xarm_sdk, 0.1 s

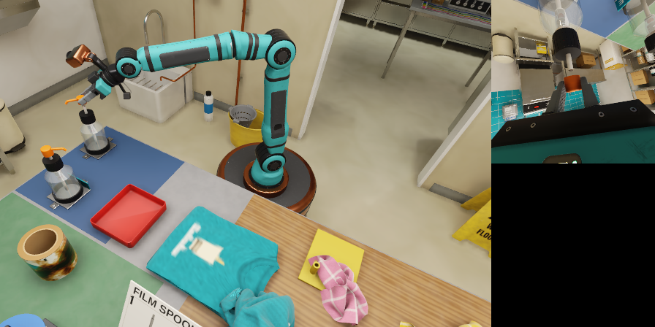R 475 -680 245, 42 -69 -59, 85 52 0, 28. Base. Camera 1221 95 917, -69 -13 -71, -28 96 9
arm.set_servo_cartesian([474.6, -679.7, 245.3, 179.8, 54.1, 121.4])
arm.set_gripper_position(220)
base.move(0.0, 0.0, 0.0)

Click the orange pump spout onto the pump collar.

arm.set_servo_cartesian([475.5, -679.5, 238.9, 180.2, 52.4, 121.7])
arm.set_gripper_position(0)
base.move(0.0, -0.2, 0.0)
